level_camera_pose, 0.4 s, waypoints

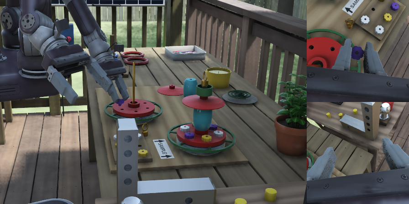R -137 296 885, 64 55 -53, -65 3 -76, 94. L -96 439 1251, 42 71 -56, -80 0 -60, 27. Camera 557, 1 34 94, 100 -2 0
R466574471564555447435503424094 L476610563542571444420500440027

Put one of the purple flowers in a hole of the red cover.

L477613574541572444419500441016
